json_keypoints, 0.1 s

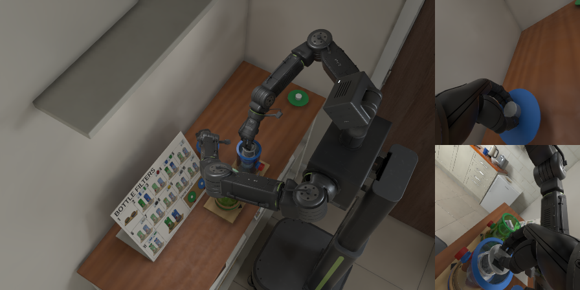R 394 -28 232, -2 6 -100, 1 100 6, 7, tips 12 30 104, 20 49 105, 5 50 105, -8 36 47, -19 35 42. L 587 -20 81, 0 0 -100, -71 71 0, 23, tips 13 -21 104, 20 -57 105, 4 -56 105, -8 -34 48, -18 -34 43. Base. Camera 21 826 1704, 28 -45 -85, -85 -53 0
{"right": {"points": [396.5, -35.3, 351.6, 393.7, -41.8, 231.1, 393.8, -14.9, 232.7], "thumb": [11.8, 30.0, 103.9], "index": [20.4, 49.2, 104.7], "middle": [4.5, 49.9, 104.8], "ring": [-8.2, 36.1, 46.8], "little": [-18.6, 34.9, 42.4]}, "left": {"points": [587.4, -19.7, 201.4, 571.9, -4.8, 81.4, 602.2, -35.0, 81.3], "thumb": [12.6, -21.0, 104.2], "index": [20.0, -57.0, 105.0], "middle": [4.5, -55.9, 105.0], "ring": [-8.2, -34.4, 47.6], "little": [-18.1, -33.6, 43.4]}, "base": [0.0, 0.0, 0.000]}

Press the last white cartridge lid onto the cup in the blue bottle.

{"right": {"points": [396.0, -34.5, 325.7, 392.6, -37.0, 205.4, 392.7, -17.0, 206.6], "thumb": [13.8, 46.0, 97.9], "index": [18.9, 41.4, 101.9], "middle": [4.8, 42.7, 101.5], "ring": [-8.3, 36.3, 46.8], "little": [-18.4, 34.9, 42.3]}, "left": {"points": [587.4, -19.6, 201.5, 577.2, -10.0, 81.5, 596.9, -29.6, 81.4], "thumb": [13.8, -38.0, 99.2], "index": [18.7, -47.7, 102.3], "middle": [4.6, -48.1, 102.0], "ring": [-8.3, -34.1, 48.1], "little": [-17.8, -33.7, 43.4]}, "base": [-0.1, 0.0, 0.000]}
